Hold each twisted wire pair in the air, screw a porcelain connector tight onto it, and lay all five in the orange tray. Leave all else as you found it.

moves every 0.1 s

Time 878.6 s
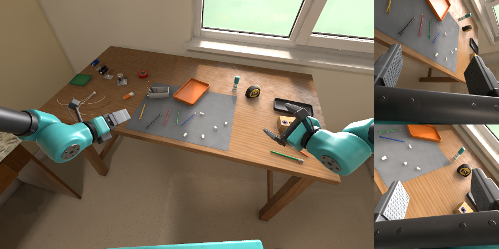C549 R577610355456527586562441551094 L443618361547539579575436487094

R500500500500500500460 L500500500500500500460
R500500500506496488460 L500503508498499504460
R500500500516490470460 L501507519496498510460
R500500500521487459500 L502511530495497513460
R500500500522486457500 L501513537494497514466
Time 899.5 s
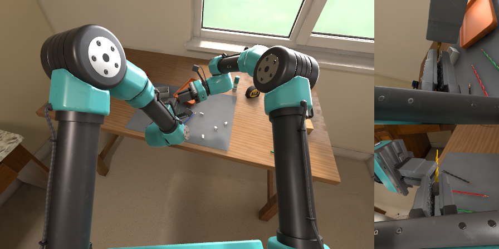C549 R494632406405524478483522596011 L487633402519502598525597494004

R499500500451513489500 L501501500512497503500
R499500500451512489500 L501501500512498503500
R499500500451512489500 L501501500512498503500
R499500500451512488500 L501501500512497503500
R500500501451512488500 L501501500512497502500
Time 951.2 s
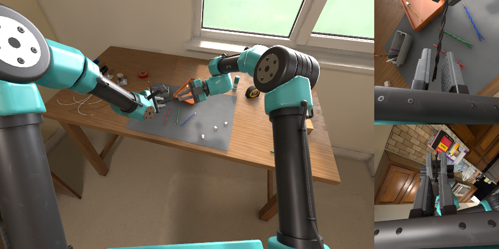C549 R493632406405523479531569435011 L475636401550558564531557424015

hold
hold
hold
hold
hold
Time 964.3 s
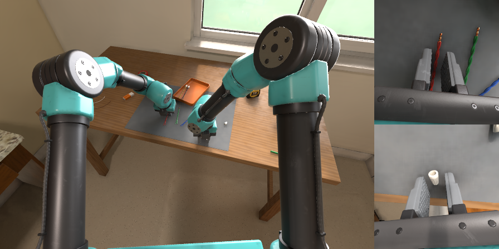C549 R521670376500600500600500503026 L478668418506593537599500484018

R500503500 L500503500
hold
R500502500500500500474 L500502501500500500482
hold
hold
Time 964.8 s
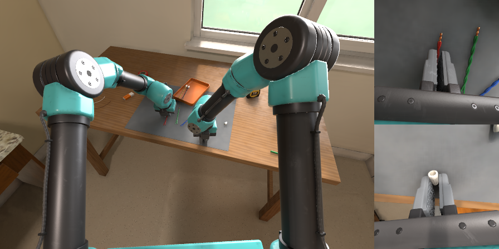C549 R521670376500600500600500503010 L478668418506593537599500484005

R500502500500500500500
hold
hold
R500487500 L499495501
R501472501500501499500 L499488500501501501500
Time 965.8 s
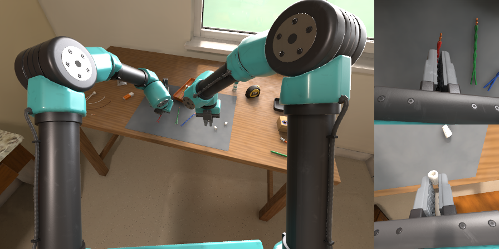C549 R527646385513599498597487481010 L474657415499585553593520470004

R502463534500514491500 L488482489510510511500
R497465536500515491500 L487483488510510511500
R492467535500514491500 L487483488510510511500
R483472533500514491500 L488484487510510511500
R474476531500514491500 L489483486510511511500
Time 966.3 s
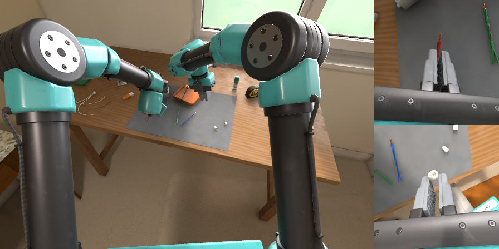C549 R522628404528596492585472455010 L467648408496572569579544458004

R464486523500514491500 L491483486511511510500
R458496513500514492500 L494483485511510510500
R461505503500514492500 L501483486512510510500
R468508497501516491500 L508482487512511509500
R483506497508528491500 L517486492512511508500
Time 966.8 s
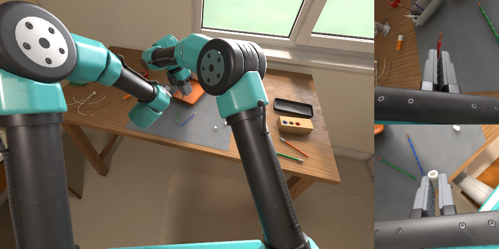C549 R503628408539591483561461431010 L467638400501555584560567455004

R495502499516540492500 L521490497512510508500
R500500500519545492500 L523492500512510508500
R499500499520547491500 L524493502513511507500
R500501500520546491500 L524495503512511507500
R500500500521547491500 L525496504512511507500
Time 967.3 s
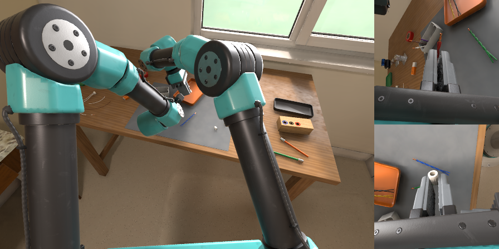C549 R502628408539590483478491403010 L480634401513535593540583462004

R500500500520547491500 L522496504513511507500
R500500500520547491500 L518497503513511507500
R500500500520547491500 L512498502509508505500
R500500500520547491500 L505499501
R500500500520546491500
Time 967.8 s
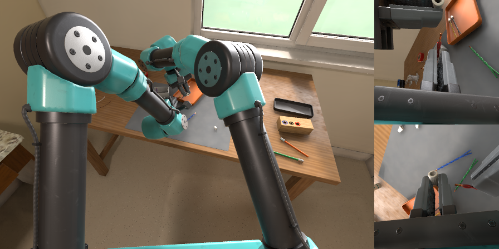C549 R502628408539590482413530460010 L487633402523522595528591471004

R500500500520546491500
R500500500520547491500
R500500500520547491500
R500500500520546491500
R500500500520546491500
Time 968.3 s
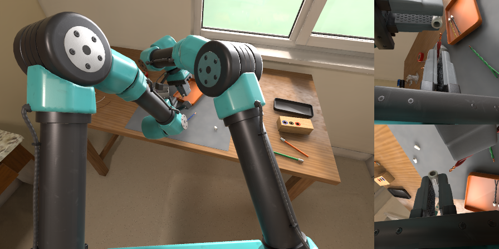C549 R502628408539590482427542553010 L487633402523523595529591471004

R500500500520546491500
R500500500521547491500
R500500500519543492500
R500500500511525495500
R500500500503508498500
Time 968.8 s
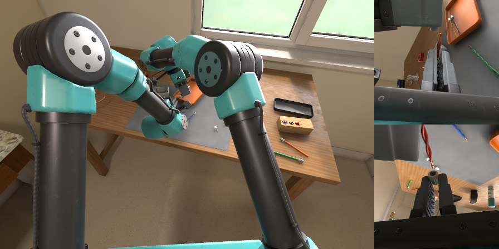C549 R502628408539590482484525595010 L487633402523523595529591471004

hold
hold
R503503500
R505506499
R503505499
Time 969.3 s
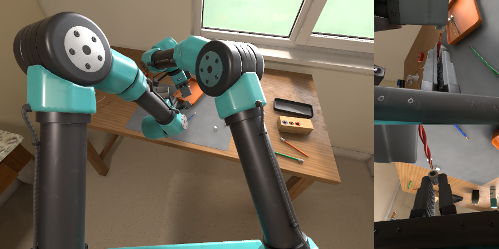C549 R503630407539590482484526595010 L487633402523523595529591471004

R499503499
R497502499
R495502499
R494502499
R494501499
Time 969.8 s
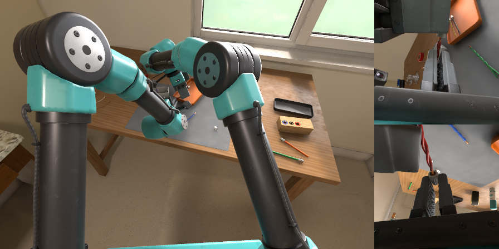C549 R501631407539590482484526595010 L487633402523523595529591471004

R495501499
R496501499
R497501499
hold
hold
hold
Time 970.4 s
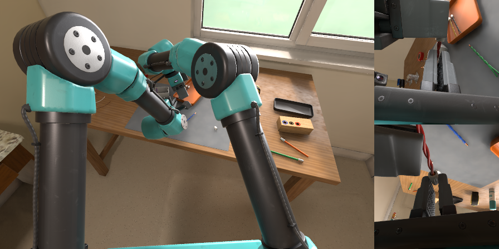C549 R500631407539590482484526595010 L487633402523523595529591471004

R499500500500500500518
hold
hold
hold
hold
hold
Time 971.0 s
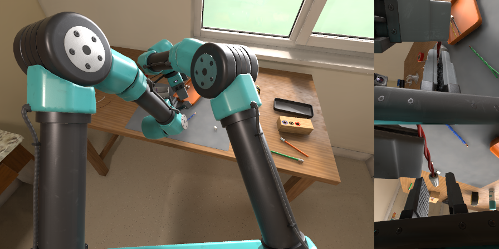C549 R500631407540590482484526595028 L487633402523523595529591471004

R500501499500501504500
R501503499499503511500
R501503500497505516500
R500502500497505518500
R499502499497504518500
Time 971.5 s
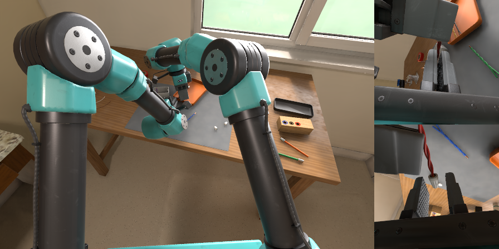C549 R500632406518596478485525596028 L487633402523523595529591471004

R499502499497504518500
R499502500497505518500
R499501500497505518500
R498501499497505517500
R499500499497505517500
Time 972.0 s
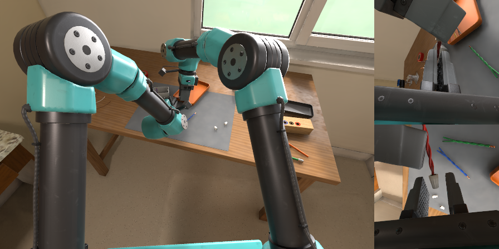C549 R499633406484595472484525596028 L487633402523523595529591471004

R498500500497505518500
R498500500497505518500
R497500500497504518500 L500500500498501500500
R497500500497504518500 L500500500495502499500
R498500500496505518500 L499500500492502498500
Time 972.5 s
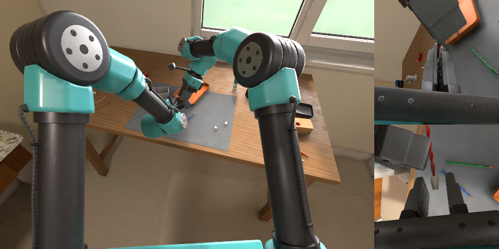C549 R497633406450582470484525596028 L487633402525526593529590468004

R498499499496505517500 L500500500491502498500
R497500500497505517500 L500500500491502498500
R496499500497505518500 L500499500491502498500
R497499500497504518500 L500499500490502498500
R498499500497504518500 L499499500490502498500
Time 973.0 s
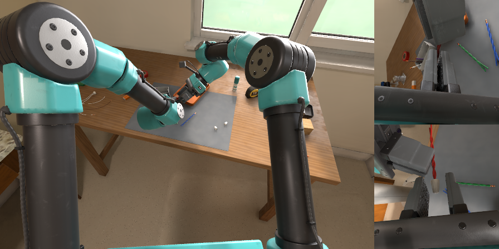C549 R496633406424559472484525595028 L487633402529541587531582451004

R497499500497505518500 L499499500491502498500
R497499500497505518500 L500500501491502498500
R498498500497504518500 L500500501491503498500
R498498500497504518500 L500499500491503498500
R499499500497504514500 L500499500493502499500
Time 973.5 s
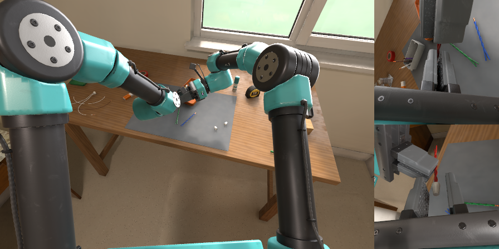C549 R494632406407528477484525596028 L487632403535553577531571437004

hold
hold
hold
R500500500519495505494
R500500500539490509500
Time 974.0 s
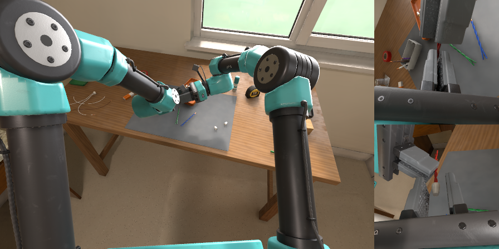C549 R494632406405523478481513597026 L487632403535555575531569435004

R500500500545489510500
R500500500545489511500
R500500500545489511500
R500500500545489511500
R500500499546489510500
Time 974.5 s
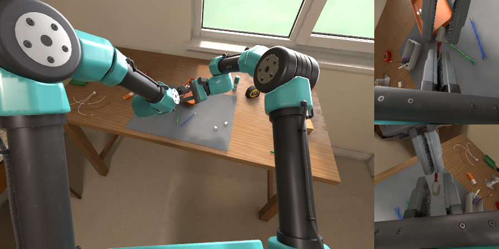C549 R494632406405522478468432566022 L487632403535555575531569435004

R500500500546489510500
R500500500545489511500
R500500500545489511500
R500500500545489510500
R500500500545489510500
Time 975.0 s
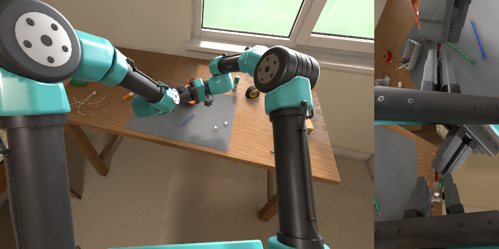C549 R494632406405523478481404482022 L487632403535555575531569435004

R500500500545489511500
R500500499545489511500
R500500499546489511500
R500500500543490510500
R500500500526494506500
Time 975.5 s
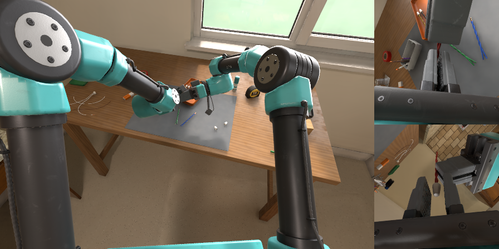C549 R494632406405523478508450414022 L487632403535555575531569435004

hold
R500500500501500500500
hold
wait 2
R501499501500500500478
hold
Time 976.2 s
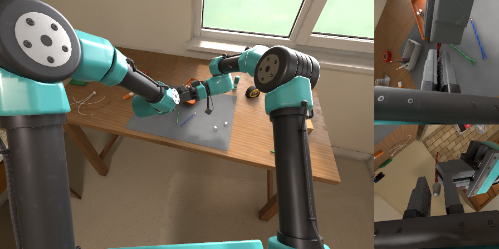C549 R494631406405523478510457410021 L487632403535555575531569435004

R500500500
hold
R500500500496501499500 L500500500501499500500
R500500500479505495500 L500500500505498501500
R500500500461509491500 L500500500510498502500
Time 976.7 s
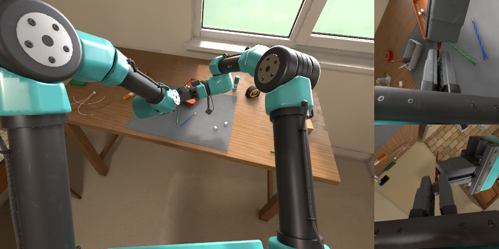C549 R494631406405523478505444417011 L487632403534553578531571437004

R500500500453511489500 L500500500512498502500
R500500500451512489500 L500500500512497503500
R500500500451512489500 L501501500512497503500
R500501500451512489500 L501501500512497503500
R499500500451512489500 L500501499512497502500
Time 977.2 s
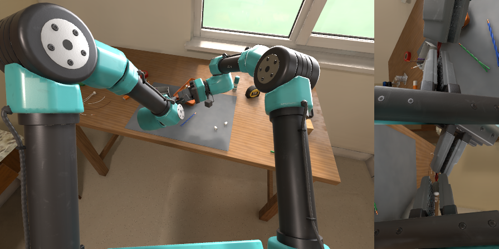C549 R494631406405523478478403495011 L487633403527536589530585457004

R499500500450512488500 L500500500512497502500
R499500500451512488500 L501501500511497503500
R500501500451512489500 L501501500512497503500
R500500500452512489500 L501501500512498503500
R499500500452512489500 L501501500512498503500
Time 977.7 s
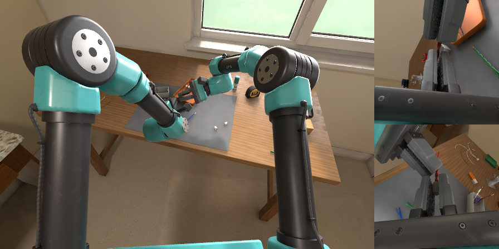C549 R494632406405523478469447579011 L487633402521515597527594479004

R499500500450513488500 L500500500512497503500
R499500500450513488500 L501501500512497503500
R499500500451512489500 L501501500512497502500
R499500500451512489500 L501501500512498502500
R499500500451512489500 L501501500512498503500
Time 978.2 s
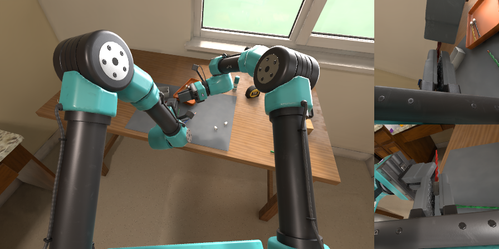C549 R494632406405523478489540591011 L487633402515494599523597503004

R499500500451512489500 L500501500512497503500
R499500500451512489500 L500501500512497503500
R499500500451513488500 L501501500512497503500
R500500501451513488500 L501501500511497503500
R500500501451512489500 L501500500511498502500
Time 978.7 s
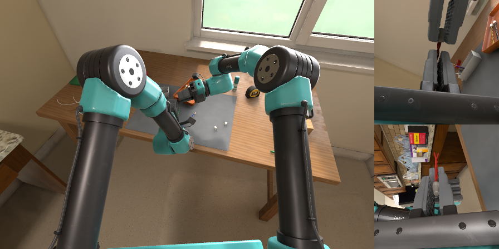C549 R494632406405523478519596519011 L487633402511472596517595526004

R500500500454511490500 L500500500511498502500
R500500500470508493500 L500501500508498502500
R500500500488503497500
L500500500
hold
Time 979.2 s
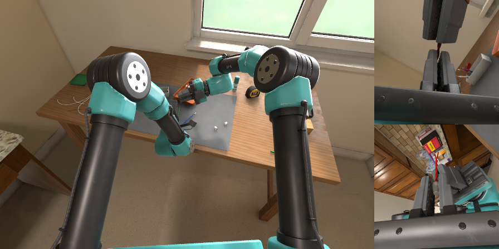C549 R494632406405523478528592472011 L487634402509462592514592537004

L500500500500500500512
hold
hold
hold
R500500500503500501500
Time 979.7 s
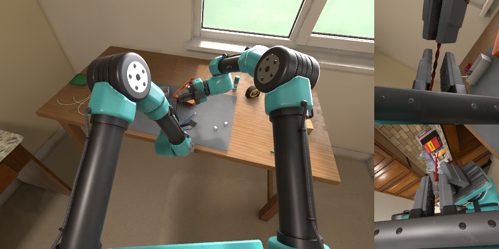C549 R494632406405523478528592473011 L487634402509462592513592537016

R500500500519496504500 L500500500496501499500
R500500500538491509500 L500499500492502498500
R499500500548488511500 L499499500491502498500
R500500500548488511500 L499500500491502498500
R500500500548488511500 L500500500490503498500
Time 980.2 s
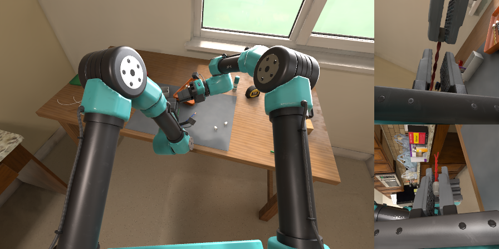C549 R494632406405523478513591540011 L487633402511473596517595524016

R500500500549488512500 L500500500490503498500
R500500500549488512500 L499499500491502498500
R500500500549488511500 L499500500491502498500
R500500500549489511500 L499500500490502498500
R500500500548489511500 L500500500490502498500
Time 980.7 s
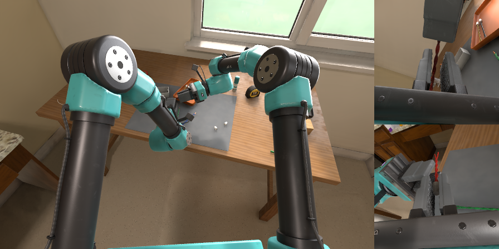C549 R494632406405523478483520597011 L486634402515491598522597506016

R500500500549488512500 L500499500491502498500
R500500500548488511500 L499500500491502498500
R500500500548488511500 L499499500490503498500
R500500500550488511500 L499499500490503498500
R500500500549488512500 L499500500491502498500
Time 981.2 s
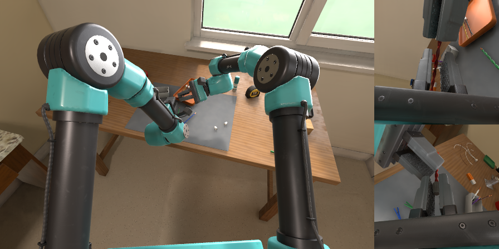C549 R494632406405523478468430565011 L486633402519508598526596487016

R500500500548488511500 L499500500491502498500
R500500500549488511500 L499499500490502498500
R500500500549488511500 L499500500490502498500
R500500500549488512500 L499500501491502498500
R500500500550488512500 L499500501490503498500
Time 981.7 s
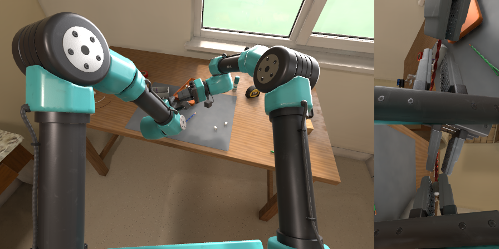C549 R494632406405523478483405475011 L486633403523524594529591470016

R500500500550488511500 L499499500490503498500
R500500500549488511500 L499500500491502498500
R500500500548488511500 L500500500491502498500
R500500500549488512500 L500500500490502498500
R500500500549488512500 L499500500490502498500
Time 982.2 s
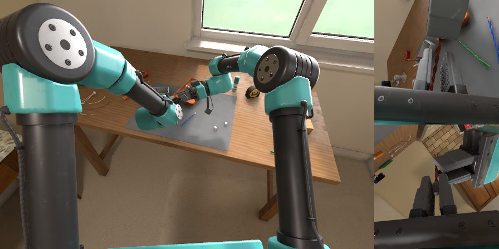C549 R494632406405523478513465407011 L485633403529540587531582452016

R500500500549488511500 L499500500491503498500
R500500500549489511500 L499500500491503498500
R500500500549488512500 L499500500490502498500
R500500500549488512500 L499499500490502498500
R500500500538491509500 L499500500493502499500
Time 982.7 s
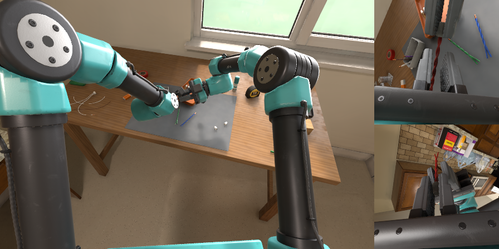C549 R494632406405523478531557424011 L485633403534554577531571437016

R500500500518496504500
L500500500499500500500
hold
L500500500500500500484
hold
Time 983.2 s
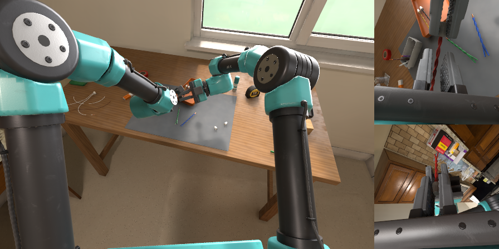C549 R494632406405523478531570436011 L485633403535556575531569435016

hold
hold
hold
hold
R500500500489503497500 L500500500502500500500
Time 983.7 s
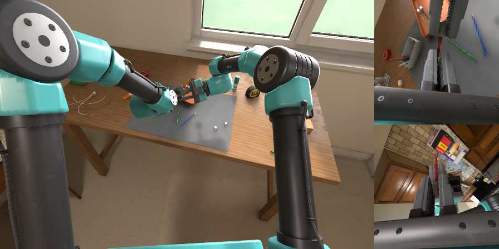C549 R494632406405523478531568434011 L485633403535555576531569435004

R500500500469507493500 L500500500506499501500
R500500500455510490500 L500500500509498502500
R501500500451512489500 L501500500509498502500
R500500500452512489500 L500500500509498502500
R500500500450512488500 L500500500510497502500
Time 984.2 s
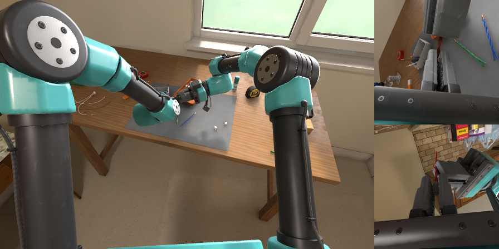C549 R494632406405523478519487403011 L485633403531543585531580448004

R500500500451512489500 L500500500509497502500
R500500500451512489500 L500500500509498502500
R500500500451512489500 L500501501509498502500
R500500500450512488500 L500501501510497502500
R500500500451512489500 L501500500510497503500
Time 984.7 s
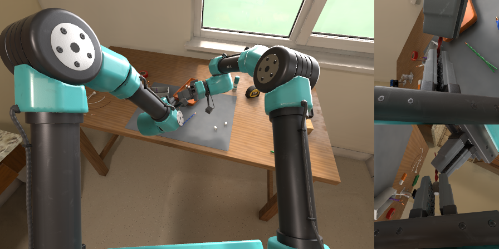C549 R494632406405523478489412453011 L485633403525528593529589465004

R500500500451512489500 L500500500509498503500
R500501500451512489500 L501501500509498502500
R499500500451512489500 L500501500509498502500
R500500500451512489500 L500500500509498502500
R500500500450512488500 L500500500510498502500
